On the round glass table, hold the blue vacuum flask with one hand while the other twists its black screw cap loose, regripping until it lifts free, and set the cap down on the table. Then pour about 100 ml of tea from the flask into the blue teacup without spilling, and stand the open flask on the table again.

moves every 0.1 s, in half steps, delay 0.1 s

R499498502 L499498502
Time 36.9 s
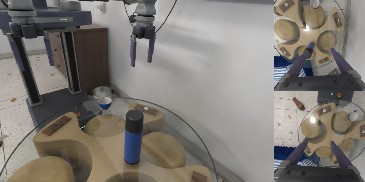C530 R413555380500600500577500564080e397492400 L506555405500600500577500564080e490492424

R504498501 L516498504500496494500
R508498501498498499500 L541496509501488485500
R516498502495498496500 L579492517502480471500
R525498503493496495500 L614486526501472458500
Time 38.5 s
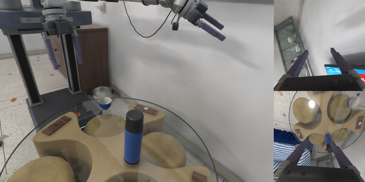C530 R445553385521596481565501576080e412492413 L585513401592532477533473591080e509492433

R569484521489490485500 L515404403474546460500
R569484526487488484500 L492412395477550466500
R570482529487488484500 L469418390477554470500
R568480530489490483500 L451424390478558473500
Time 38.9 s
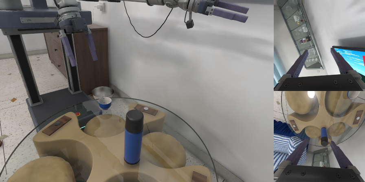C530 R457550389531592476560501580080e418493420 L584499383585510448553477582080e513493433

R568478530489490483500 L437428395481558476500
R567478532489490483500 L426432406481560476500
R568476536489488483500 L418438418482560478500
R567476538491488484500 L412448433486560480500
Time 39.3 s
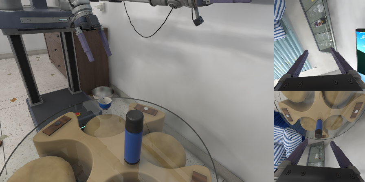C530 R472546396544585472554501584080e423493427 L569486363555489417579476556080e516493432

R566474542491488484500 L406468448494562483500
R565474543491490484500 L406490465503564486500
R560472544491490484500 L413518482514562492500
R557472543491490484500 L418546497524558498500
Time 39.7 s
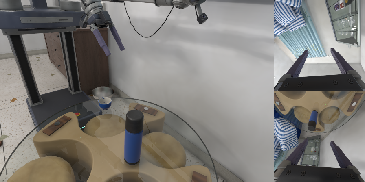C530 R483542403553579470548500587080e428493434 L554485357521488403592469524080e522493433

R551474540493490485500 L430572515535552504500
R547474539495492485500 L445592533543544510500
R542476537494492487500 L462606550552536515500
R537478533495492490500 L476612564556528517500
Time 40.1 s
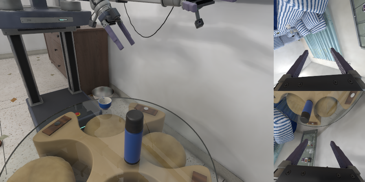C530 R494538412563572470543500590080e432493441 L543505363489518402596475484080e529493439

R531480531495494490500 L491614576559518518500
R529480530495494490500 L501612584561512519500
R522484525497496490500 L508596582556504517500
R516488519498496493500 L509572567544500512500
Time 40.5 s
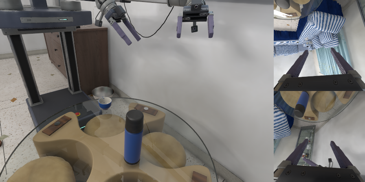C530 R500535417568567471540500592080e434492445 L543525379478551417596495472080e535492445

R508492512 L505544543528500506500
R502494505499498497500 L503520520514500503500
hold
hold
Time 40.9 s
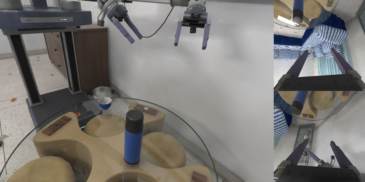C530 R501534418569566471539500592080e434492446 L544529383477558421596500472080e537492446

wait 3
L496496500
R496498499
hold
hold
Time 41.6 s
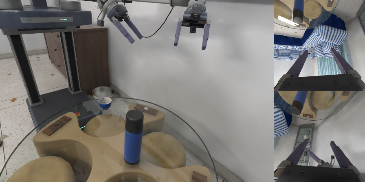C530 R500534418569566471539500592080e434492446 L544529383477557421596500472080e537492446

L498498499
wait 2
R497500501 L498500499
R497508501e499512502 L497508501e500512500
R497518501e499520502 L497516501e500520500
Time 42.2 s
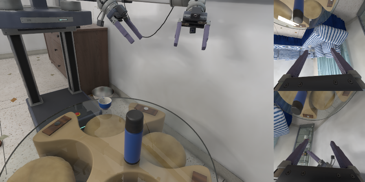C530 R500535418569566471539500592080e434493446 L544530383477558421596500472080e537493446

R500526500e500528500 L497526501e500528500
R500532500e500536500 L498532499e500536500
R498540499e500542500 L498540499e501542498
R497548501e502546501 L498546499e501546498
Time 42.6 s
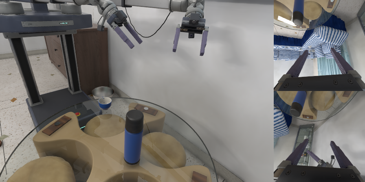C530 R500543418569566471539500592080e434500446 L544537383477558421596500472080e537500446

R497554501e503550499 L498554499e501550498
R498560499e507548498 L497560501e500548496
R498558499e505550498 L497558501e500550496
R498556499e503548499 L499554502e501548498
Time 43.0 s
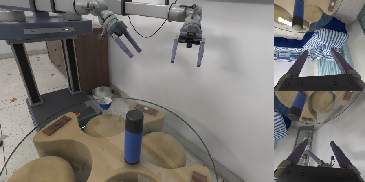C530 R500552418568568472539500592080e435510446 L543547383478559422596500472080e537510445

R497552501e500548500 L500550500e502548501
R497554501e502548501 L500552500e501548498
R498552499e502548501 L498552499e500548500
R500552500e502548501 L497552501e500548500
